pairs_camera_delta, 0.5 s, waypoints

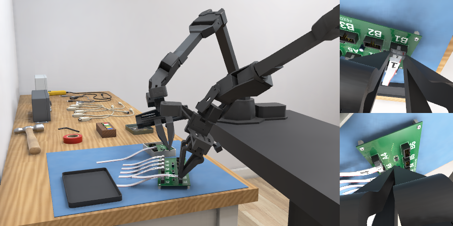R -3 90 1007, 20 87 -46, 98 -20 4, 0. L 25 134 852, -46 87 17, 0 20 -98, 17. Camera 331, 0 -98 -19

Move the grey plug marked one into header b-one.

R: position x=+0 y=+0 z=+0 | L: position x=+1 y=+2 z=+0 rotation rx=+0.0 ry=-0.2 rz=-0.1 grip=-11
